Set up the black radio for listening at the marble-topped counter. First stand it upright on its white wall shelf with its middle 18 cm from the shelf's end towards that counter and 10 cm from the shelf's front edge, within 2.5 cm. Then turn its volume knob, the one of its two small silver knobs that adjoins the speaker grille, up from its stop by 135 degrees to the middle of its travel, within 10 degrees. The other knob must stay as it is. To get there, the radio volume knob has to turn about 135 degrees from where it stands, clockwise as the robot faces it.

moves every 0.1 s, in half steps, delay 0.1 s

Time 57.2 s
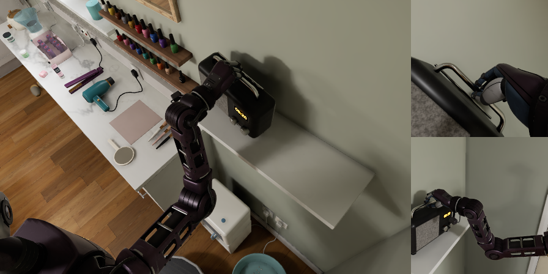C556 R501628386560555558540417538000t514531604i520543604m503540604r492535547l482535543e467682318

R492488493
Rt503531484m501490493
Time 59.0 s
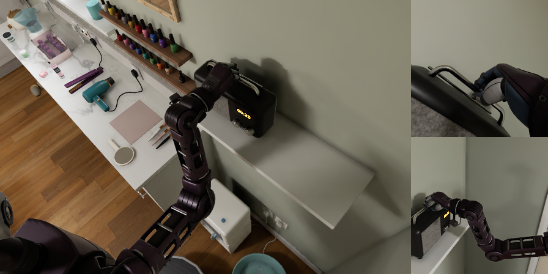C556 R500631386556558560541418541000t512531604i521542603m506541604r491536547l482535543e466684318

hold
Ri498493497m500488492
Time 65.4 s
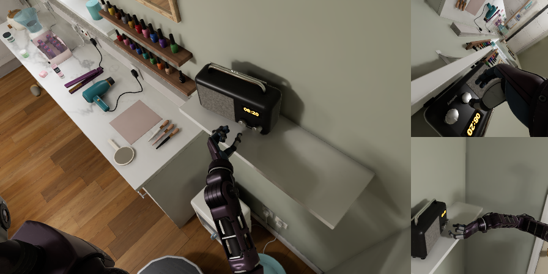C556 R497663361561499579423524559033t512517604i520562606m505563605r491534555l482533550e499678253

R526498528487492486500
R520500528
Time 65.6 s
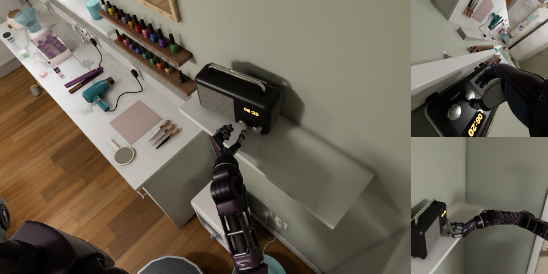C556 R499663363559499581423530556033t512517604i520562606m505563605r491534555l482533550e500676253

R513500523t501505500i500494500m500494500
R507500515m500489500
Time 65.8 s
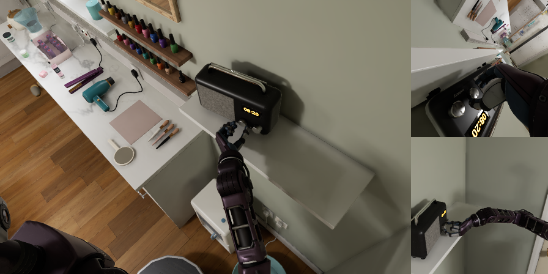C556 R502663366557500582423534554033t512517604i520562606m505563605r491534555l482533550e500675257

Ri500494500m500495500
Rt500504500i500494500m500495500
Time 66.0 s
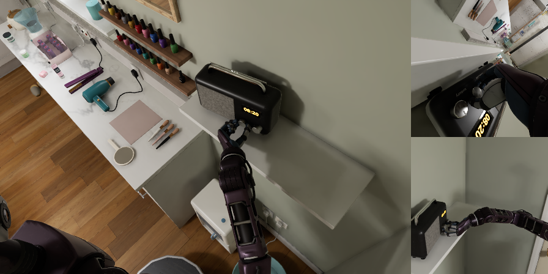C556 R503664367557500582423534554026t513520604i520558606m505557606r491534555l482533550e500675258

Rt500504499i500497499m500497498
Rt501513497i499494498m500492497r500500498l501500499
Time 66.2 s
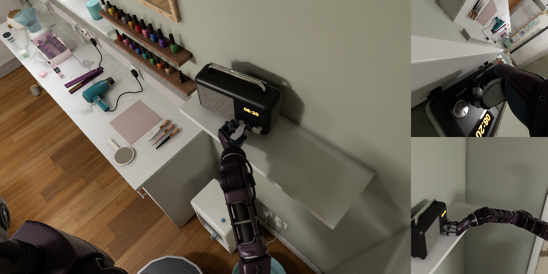C556 R503664367557500582423534554023t513521604i520555606m505556606r491534555l482533550e500675258

Rt501517495i499492497m500490496l501500498
Rr500500497
Rt501517495i499492498m500489496l501500498
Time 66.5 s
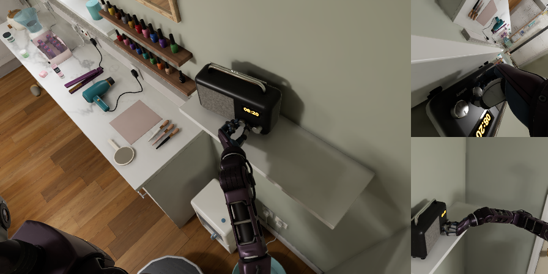C556 R503664367557500582423534554019t513523604i520554605m505555605r491534554l482533548e500675258

Rt501516495r500500498l501500498
Rr500500498
R496498502r500500498l500500498e507472490
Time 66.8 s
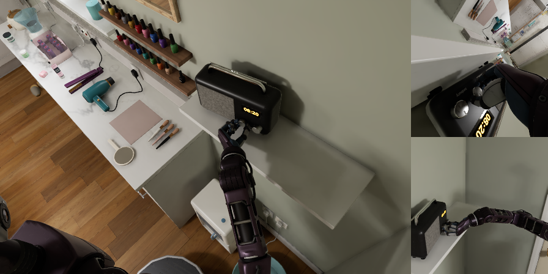C556 R503664367557500582423534554019t513523604i520554605m506555605r491533552l483533546e500675258

Re510450484
R497498499t501517495m499490496r500500498l500500498e510440484
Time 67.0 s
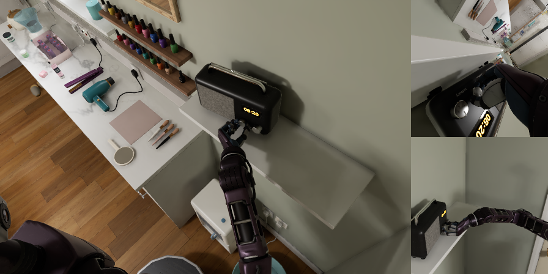C556 R503663367557500582423534554019t513522604i520553605m506555605r492533551l482533545e501671257

Rr500501498l500501498e508448483
Re505452491
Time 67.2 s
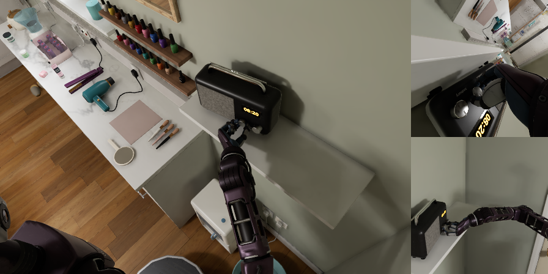C556 R503664367557500582423534554019t513522604i520553605m505555605r492533550l482533545e501668256

Rr500501498e504454489
Rl500501499e503456492
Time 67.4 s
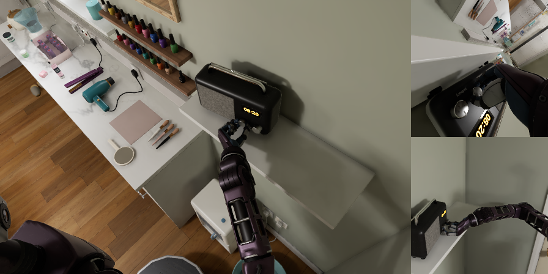C556 R503664367557500582423534554019t513523604i520553605m505555605r492534548l482534543e502661255

hold
hold
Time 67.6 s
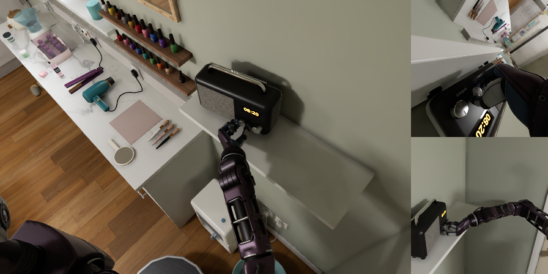C556 R503663367557500582423534554019t513523604i520553605m505555605r492534548l482534543e502659254

hold
Rr500501499
hold
